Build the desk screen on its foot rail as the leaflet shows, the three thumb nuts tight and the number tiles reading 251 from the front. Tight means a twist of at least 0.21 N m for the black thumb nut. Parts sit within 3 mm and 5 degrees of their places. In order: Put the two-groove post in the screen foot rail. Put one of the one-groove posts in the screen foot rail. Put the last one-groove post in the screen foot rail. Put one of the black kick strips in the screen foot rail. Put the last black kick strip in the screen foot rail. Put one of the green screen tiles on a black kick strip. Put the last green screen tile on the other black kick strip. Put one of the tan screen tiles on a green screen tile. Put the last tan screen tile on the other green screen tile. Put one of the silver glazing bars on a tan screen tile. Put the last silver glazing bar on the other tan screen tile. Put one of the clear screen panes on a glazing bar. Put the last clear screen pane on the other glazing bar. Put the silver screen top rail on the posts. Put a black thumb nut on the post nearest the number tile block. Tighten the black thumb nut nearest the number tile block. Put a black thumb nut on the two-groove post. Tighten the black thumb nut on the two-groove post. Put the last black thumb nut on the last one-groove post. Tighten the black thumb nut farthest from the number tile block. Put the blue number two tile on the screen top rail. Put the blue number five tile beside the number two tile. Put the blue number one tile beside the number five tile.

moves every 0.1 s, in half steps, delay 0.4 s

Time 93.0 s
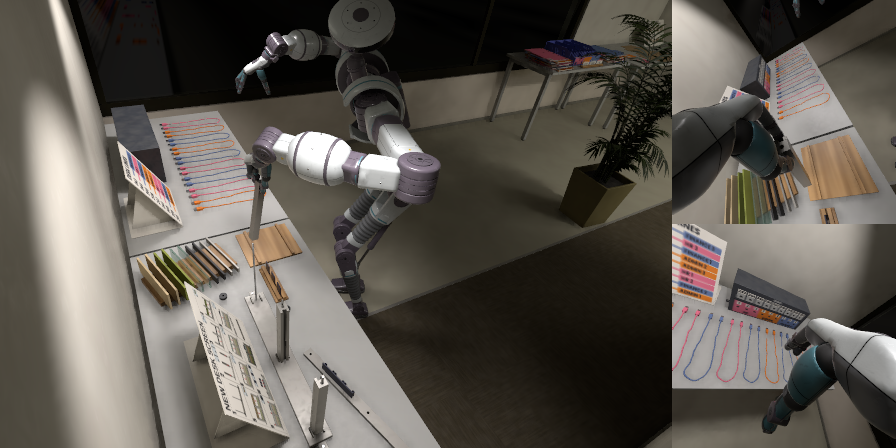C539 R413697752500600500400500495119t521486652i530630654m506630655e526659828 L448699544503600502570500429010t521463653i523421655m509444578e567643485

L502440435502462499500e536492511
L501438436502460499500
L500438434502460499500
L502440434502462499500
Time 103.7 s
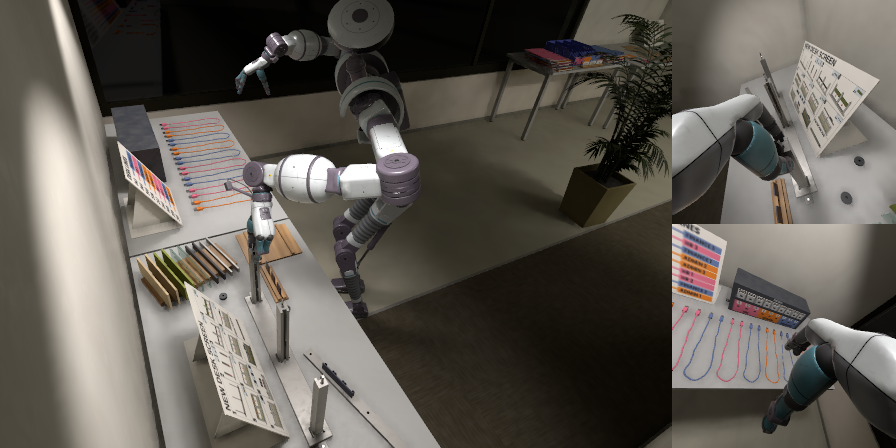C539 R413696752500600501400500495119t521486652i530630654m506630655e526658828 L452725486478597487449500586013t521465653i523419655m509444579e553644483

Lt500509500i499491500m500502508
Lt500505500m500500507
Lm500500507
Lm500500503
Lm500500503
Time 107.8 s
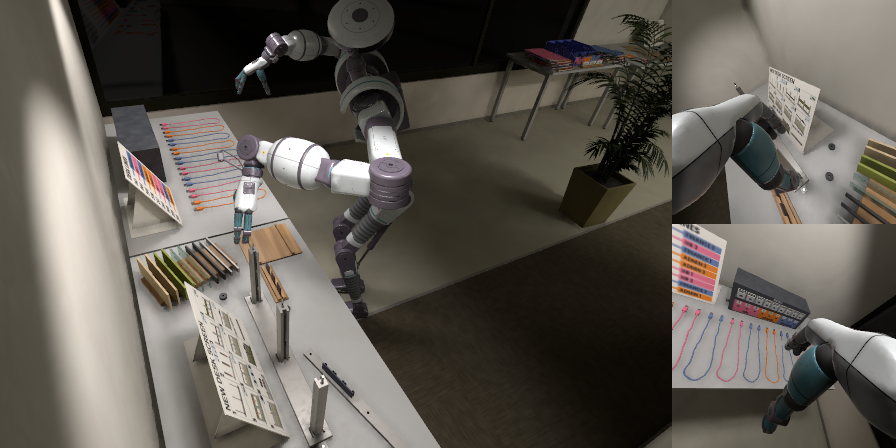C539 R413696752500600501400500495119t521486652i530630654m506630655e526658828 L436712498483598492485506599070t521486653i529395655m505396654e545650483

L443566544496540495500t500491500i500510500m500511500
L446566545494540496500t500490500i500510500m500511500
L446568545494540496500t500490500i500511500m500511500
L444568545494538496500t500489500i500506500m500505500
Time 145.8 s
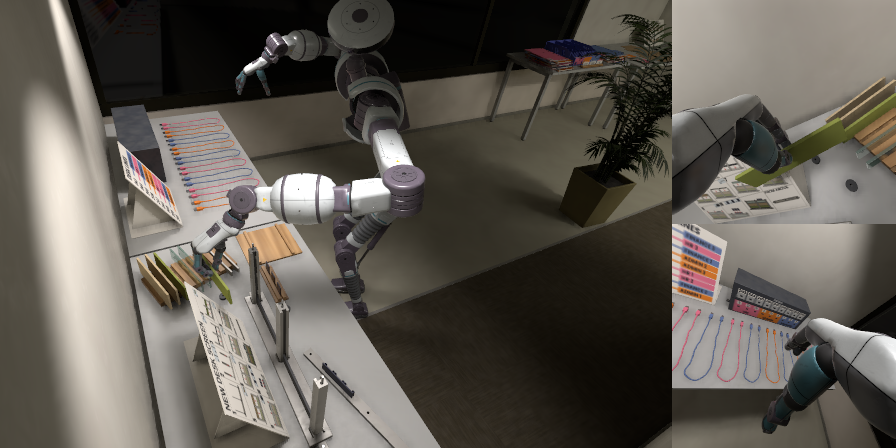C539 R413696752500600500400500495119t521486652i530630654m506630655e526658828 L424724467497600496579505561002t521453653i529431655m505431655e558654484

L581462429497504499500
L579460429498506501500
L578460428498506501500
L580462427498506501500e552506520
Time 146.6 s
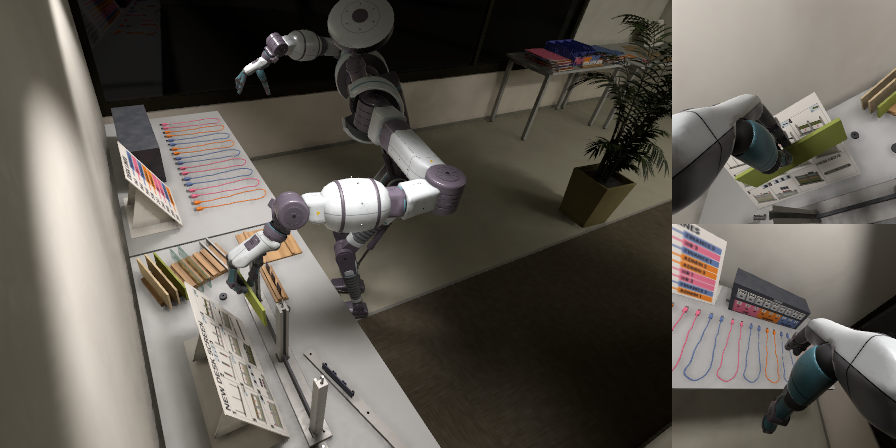C539 R413696752500600500400500495119t521486652i530630654m506630655e526658828 L458708437496600493584507554002t521453653i529431655m505431655e590656492

L579462429498506501500e524508513
Re500492500 L580460427498506501500e516508509
L582470426498506501500e513510508
L576478428498504501500e505506502
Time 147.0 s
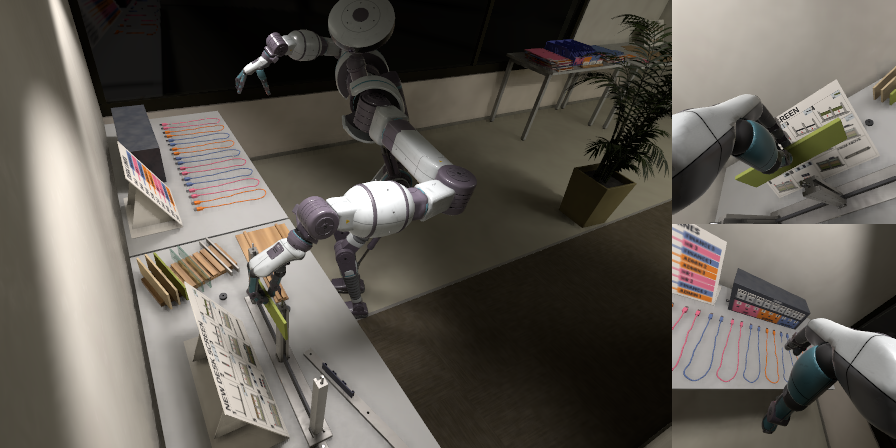C539 R413697752500600500400500495119t521486652i530630654m506630655e526659827 L474700422495600493586508551002t521453653i529431655m505431655e597658495

L560494447e503506501
L534502469499502498500
L512506487
L503506497
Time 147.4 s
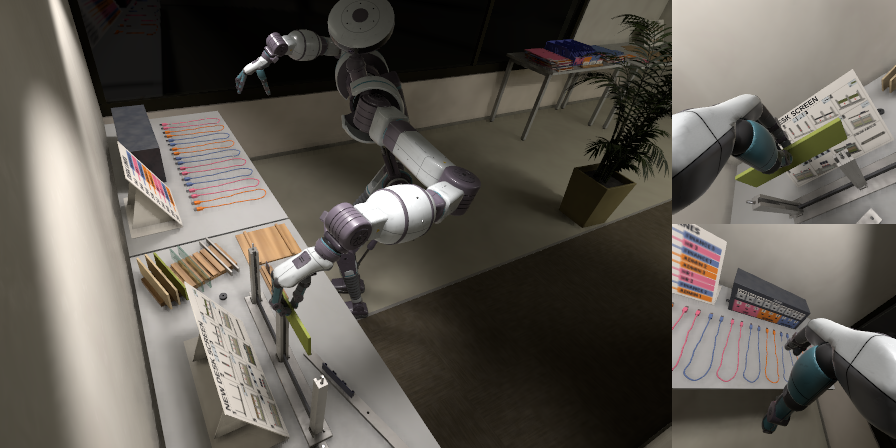C539 R413696752500600500400500495119t521486652i530630654m506630655e526658828 L488694409494599492588509547002t521453653i529431655m505431655e599660496

hold
hold
L500500500
hold
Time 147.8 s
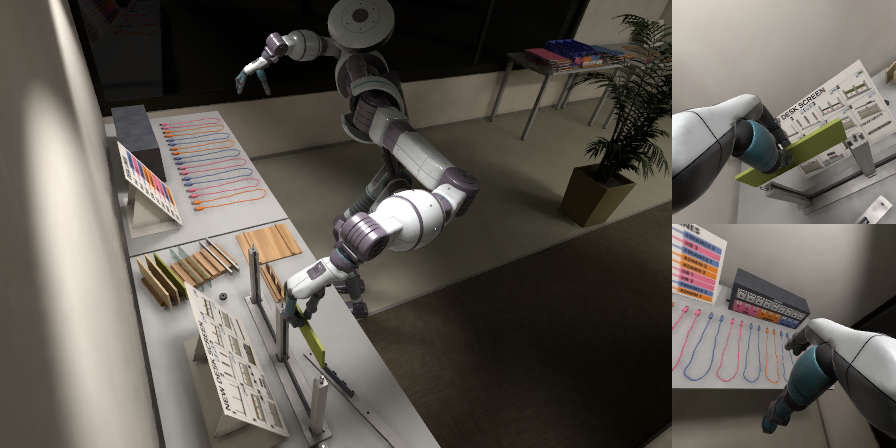C539 R413696752500600501400500495119t521486652i530630654m506630655e526659828 L495695403494599492588509546002t521453653i529431655m505431655e600661497

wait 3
L499500503
Li500513495
hold
hold
L496520499499500503500
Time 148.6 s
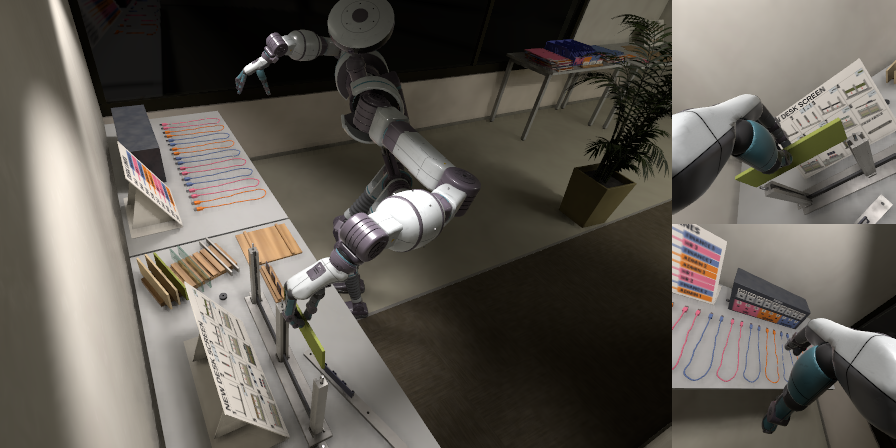C539 R413696752500600501400500495119t521486652i530630654m506630655e526658828 L495695404495599492588509546002t521453653i529431655m505431655e600661497

L493542498499502504500
L495552498
L497544499
L499528503
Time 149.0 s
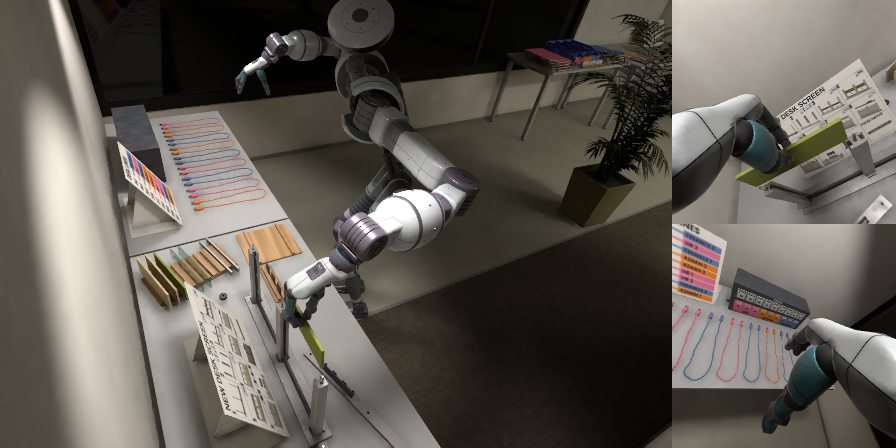C539 R413696752500600501400500495119t521486652i530630654m506630655e526658828 L495695404494599491588509546002t521453653i530431655m505431655e600661497

L498514505503500501500
L499506503506500504500
L501510496508500506500
L504510494508500504500
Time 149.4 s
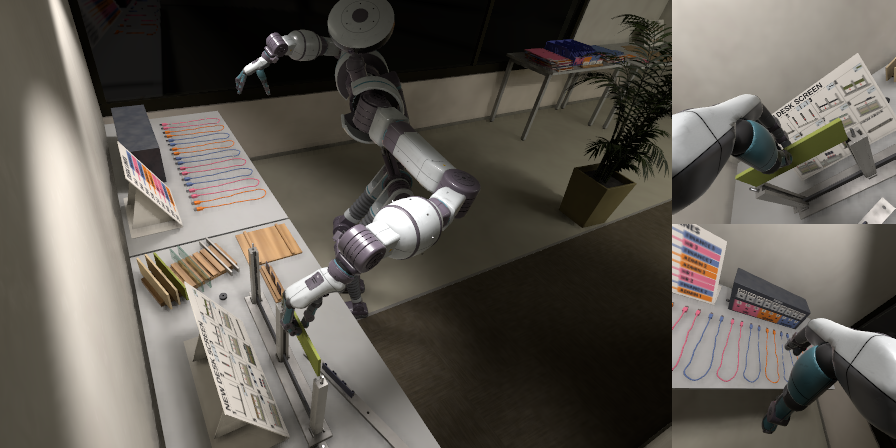C539 R413696752500600501400500495119t521486652i530630654m506630655e526659828 L494705403493599492589510545002t521453653i530431655m505431655e600663497

L501508496
hold
hold
hold
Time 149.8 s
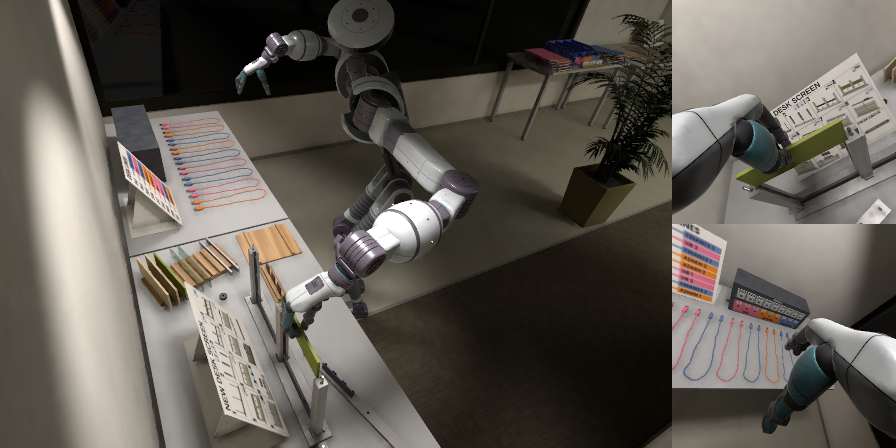C539 R413696752500600500400500495119t521486652i530630654m506630655e526659828 L494707404490599495588511546002t521453653i530431655m505431654e599664497

L502500499
L502494499
L502482499
L500470500e497500499
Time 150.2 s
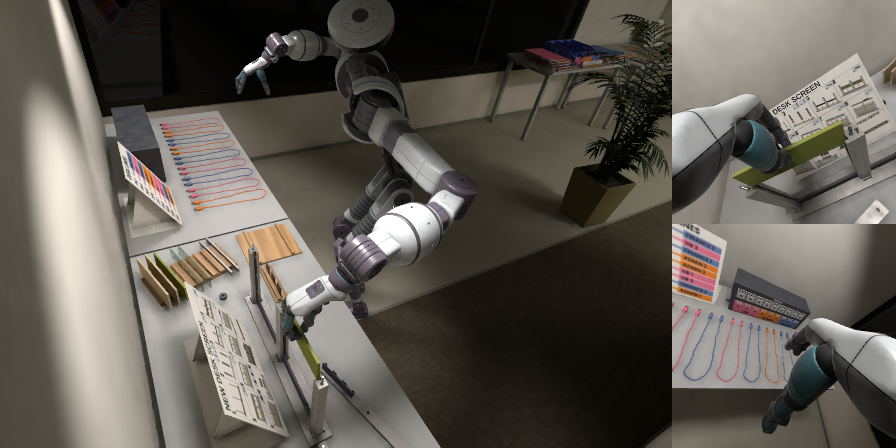C539 R413696752500600501400500495119t521486652i530630654m506630655e526658828 L494707403490599496588511546002t521453653i530431655m505431654e599664497

L500466500
L500472500501498502500
L502484499503496501500
hold
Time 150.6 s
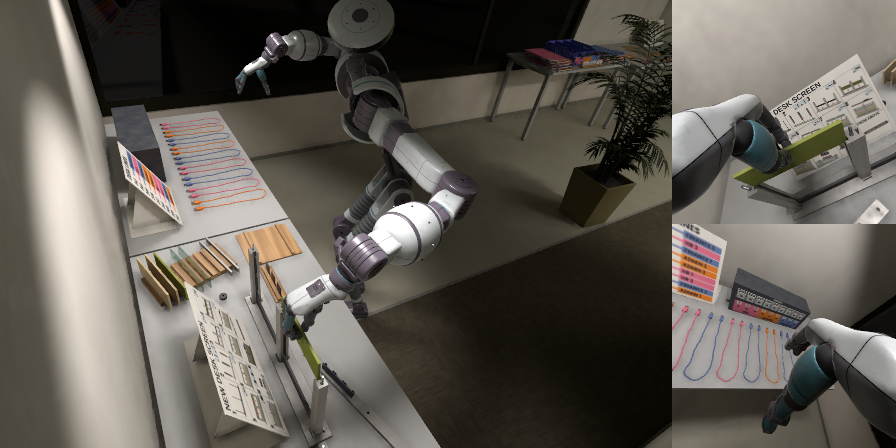C539 R413696752500600501400500495119t521486652i530630654m506630655e526658828 L494705403490599496588511546002t521453653i530431655m505430655e599664497

L502498499
hold
hold
hold
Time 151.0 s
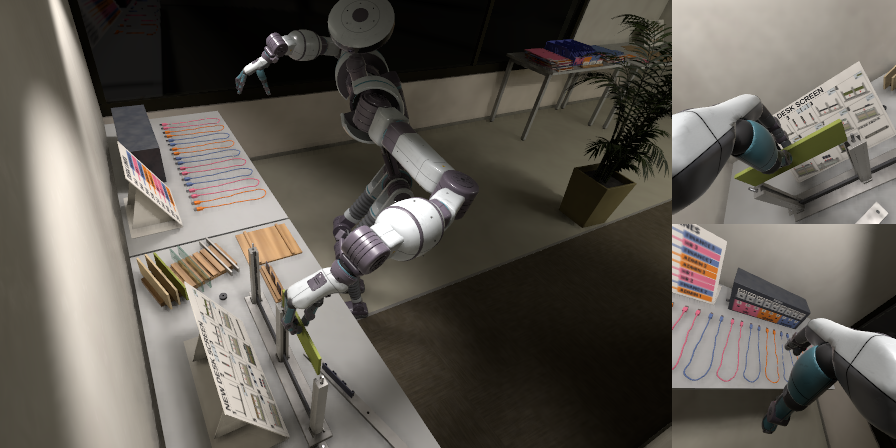C539 R413696752500600501400500495119t521486652i530630654m506630655e526658828 L494700403489599497587511547002t521453653i530431655m505430655e599663497

hold
L499500503497500497500
L499504503494500494500
L501518502
L500532500
L499528503
L497514503
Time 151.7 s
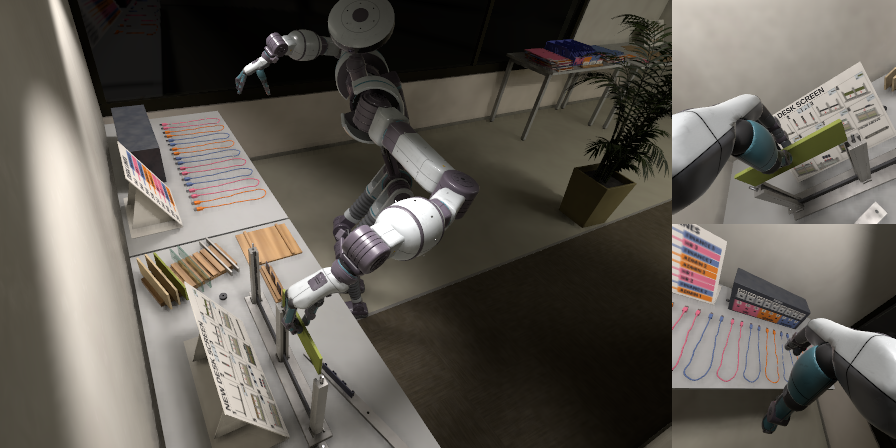C539 R413696752500600501400500495119t521486652i530630654m506630655e526658828 L494700403491599496587510547002t521453653i530431655m505430655e599662497

L500508500505500502500
L503510497508500506500
L502510495508500504500
L502506495
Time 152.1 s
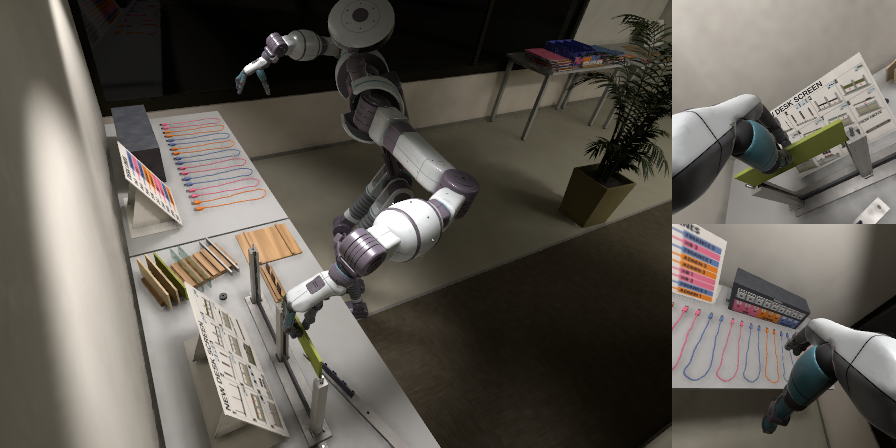C539 R413696752500600501400500495119t521486652i530630654m506630655e526658828 L494705404492600494588510547002t521453653i530431655m505430655e600663497

hold
L500500500
hold
hold
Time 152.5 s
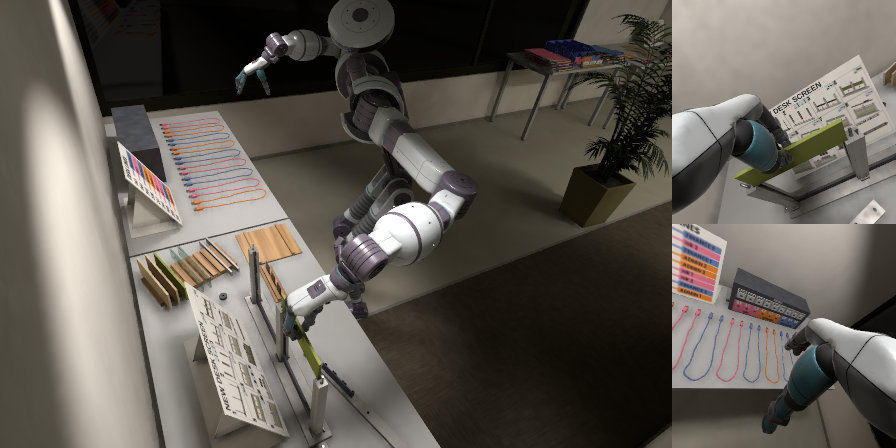C539 R413696752500600501400500495119t521486652i530630654m506630655e526658828 L494707403490599499587509548002t521453653i530431655m505430655e599664497

hold
L500546500e501516502
L500590500e504528505
L502620499e500534506
